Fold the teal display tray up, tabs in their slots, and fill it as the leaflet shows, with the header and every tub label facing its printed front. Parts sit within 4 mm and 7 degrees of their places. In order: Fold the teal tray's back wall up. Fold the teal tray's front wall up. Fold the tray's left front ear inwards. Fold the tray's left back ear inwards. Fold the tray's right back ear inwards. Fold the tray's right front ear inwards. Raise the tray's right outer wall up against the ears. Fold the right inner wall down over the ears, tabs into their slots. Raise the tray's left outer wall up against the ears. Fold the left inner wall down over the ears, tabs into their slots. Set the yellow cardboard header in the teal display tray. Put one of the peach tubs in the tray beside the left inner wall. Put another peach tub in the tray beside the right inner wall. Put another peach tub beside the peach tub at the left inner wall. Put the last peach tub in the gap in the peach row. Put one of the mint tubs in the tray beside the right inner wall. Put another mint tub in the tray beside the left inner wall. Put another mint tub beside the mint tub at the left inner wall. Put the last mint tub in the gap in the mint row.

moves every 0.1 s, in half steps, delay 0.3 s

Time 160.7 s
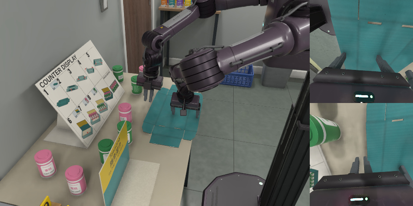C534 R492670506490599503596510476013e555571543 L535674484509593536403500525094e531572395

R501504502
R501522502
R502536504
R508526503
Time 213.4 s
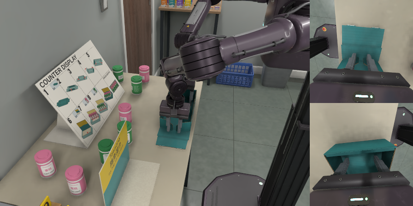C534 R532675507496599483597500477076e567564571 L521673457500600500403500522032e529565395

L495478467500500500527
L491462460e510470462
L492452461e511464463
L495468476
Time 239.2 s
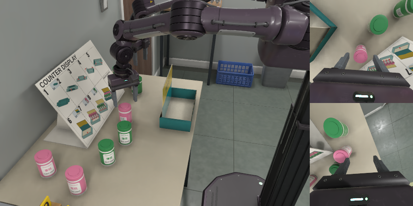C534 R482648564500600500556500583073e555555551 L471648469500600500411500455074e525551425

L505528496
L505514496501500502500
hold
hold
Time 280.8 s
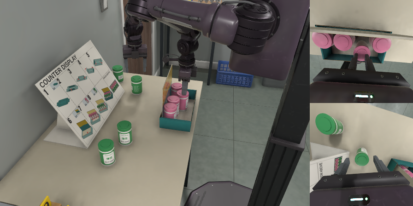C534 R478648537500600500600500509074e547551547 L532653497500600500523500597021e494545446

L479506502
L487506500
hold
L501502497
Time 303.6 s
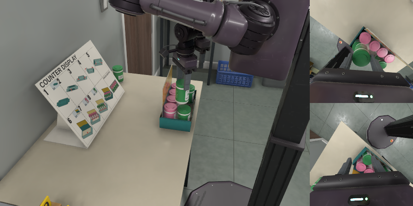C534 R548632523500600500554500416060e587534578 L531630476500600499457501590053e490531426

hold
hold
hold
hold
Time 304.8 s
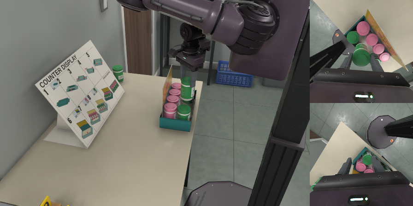C534 R548632523500600500554500416060e587535578 L534632482500600500447500585053e490533431

L501562497500498500500
L501578497
L499580498e499548521
L498568496e503538519
L500550496
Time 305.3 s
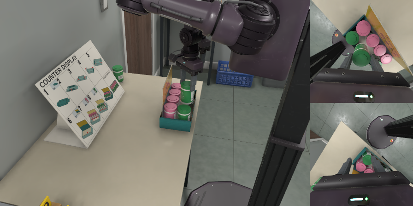C534 R548632523500600500554500416060e587535578 L534642482500600500446500584053e490541434

L501532497
L501518497501500502510
L501508497501500502507
L501502497500500500500
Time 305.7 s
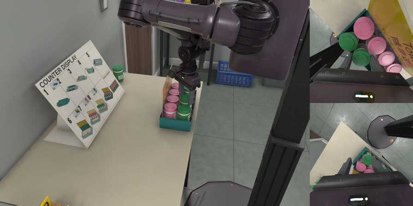C534 R548632523500600500554500416060e587534578 L534656481500600500446501584053e490548437

hold
hold
hold
hold
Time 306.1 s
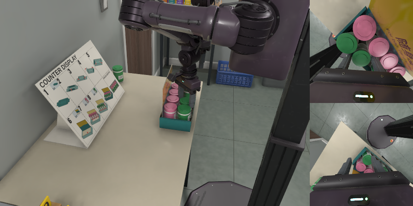C534 R548632523500600500554500416060e587534578 L534657482500600500446500584063e490549437

hold
L503480496
L503458496
L504444498
L511436495
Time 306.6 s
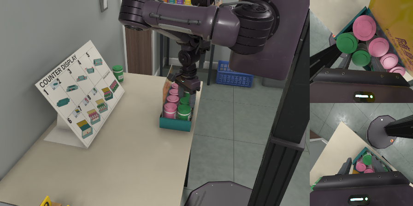C534 R548632523500600500554500416060e587534578 L534657481500600500446500584060e490548437

L537430480e507458496
L562430467e509458505
L563440465
L550456471
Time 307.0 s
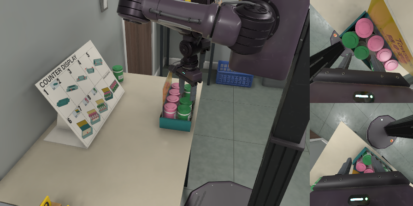C534 R548632523500600500554500416060e587535578 L536644481500600500446500584060e490539435

L530476483
hold
hold
hold
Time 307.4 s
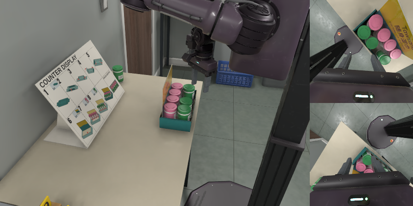C534 R548632523500600500554500416060e587534578 L548633475500600500446500584060e492534437

B501499501
B504494511
B511485527
B518476544
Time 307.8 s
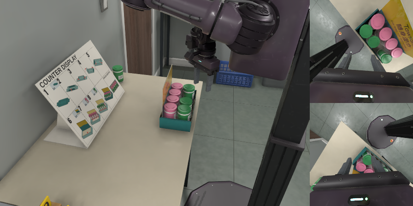C534 R548632523500600500554500416060e587535578 L548632475500600500446500584060e492534437

B523470555
B524468558
B522471552
B516479539
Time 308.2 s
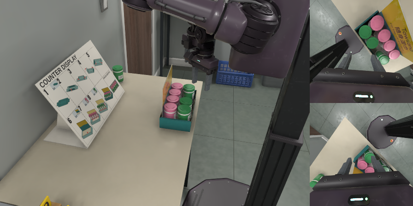C534 R540632526500600500562500421060e570535587 L544632478500600500438500578060e493534435

B508489521
hold
hold
hold
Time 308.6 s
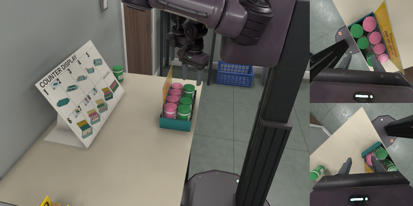C534 R526633532500600499572499430060e551534594 L538633485500600499428501569060e493534434

hold
hold
hold
hold
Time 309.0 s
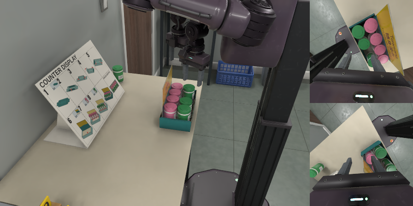C534 R527632530500600500572500431060e552534593 L539632483500600500427500569060e493534434

hold
hold
R497500499500498500514 L500494496
R469506513500484500500 L487466491
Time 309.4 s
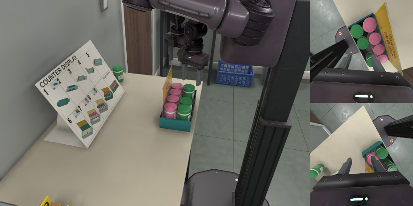C534 R527632531500600500572500431060e552534594 L538632484500600500427500569060e493534434

R437512526500468500500 L474434484e517434443
R415516535500456500500 L465412475e527418424
R407516541501450502500 L462402472e530434412
R402516541501448502500 L461398470e537442408
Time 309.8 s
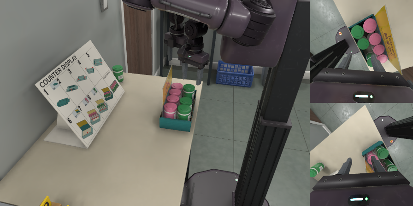C534 R522633533500600500578500437066e551535593 L536627483500600500427500569060e495527428

R400518542501450502500 L462398472e550438415
R400518542501450502500 L465404475e551446428
R401518544501448502500 L470414479e554452442
R400518545501448502500e454522460 L476434483e547462459
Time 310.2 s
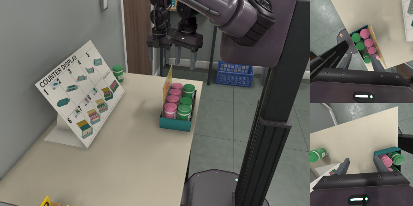C534 R501637542501600500595499470074e546535589 L528606477500600500428500569060e504513409

R400518545501448502500e451530455 L483454488e535472476
R401518544501448502500e448536448 L493476495e520484490
R400518542501448502500e445548438 L499492498
R410518540501452502500e448554430
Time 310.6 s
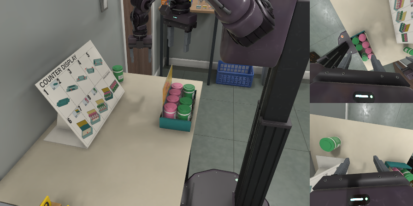C534 R479642552501600500600499508074e536539581 L521589473500600500427500569060e514504399

R423516533501458502500e452552421
R439512526501468502500e458550418
R457504517501478502500e467542425
R481500507501488502500e481530452
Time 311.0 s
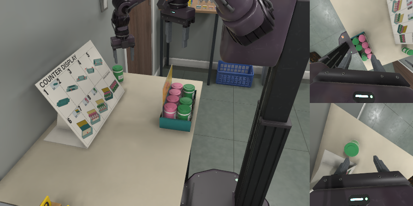C534 R457646562501600500590499544074e525549567 L520588473500600500427500569060e515504398

R497498499e491516478
hold
hold
hold
